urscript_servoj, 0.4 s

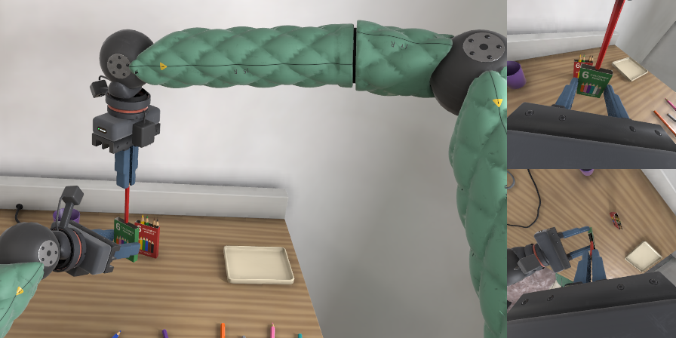R joints -41 137 39 90 -56 79 22, 824 -400 214, 0 0 -100, 10 -99 0, 5. L joints 71 4 -67 81 -92 42 158, 819 -387 92, 9 -92 -39, -100 -9 0, 48. Torso joints 462. Camera 180 185 697, 49 -74 -46, -79 -60 13
servoj([-0.7139, 2.3825, 0.6820, 1.5686, -0.9837, 1.3850, 0.3811]) # right
rq_move(243) # right
servoj([1.2456, 0.0702, -1.1718, 1.4056, -1.6045, 0.7382, 2.7501]) # left
rq_move(143) # left
set_torso([0.462])

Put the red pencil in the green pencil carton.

servoj([-0.7187, 2.3821, 0.6783, 1.5733, -0.9868, 1.3753, 0.3832]) # right
rq_move(255) # right
rq_move(151) # left
